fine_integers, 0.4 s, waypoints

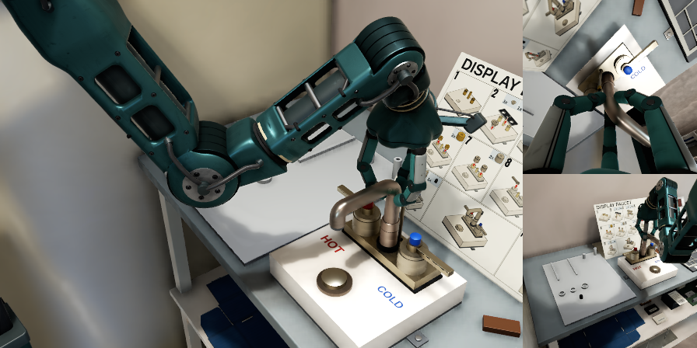R 437 -230 171, -6 -2 -100, -99 -14 7, 15, tips 0 -15 150, 14 8 151, -14 8 151. Base. Camera -131 -602 693, 52 61 -59, 74 -67 -4
43704,-22965,17090,23280,-20263,-587,1454,0,-1508,15010,1375,794,15124,-1364,788,15147,0,0,0

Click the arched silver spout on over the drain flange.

43866,-23062,16957,23286,-20257,-600,1426,0,184,14014,-924,-505,13426,993,-566,13397,12,0,3
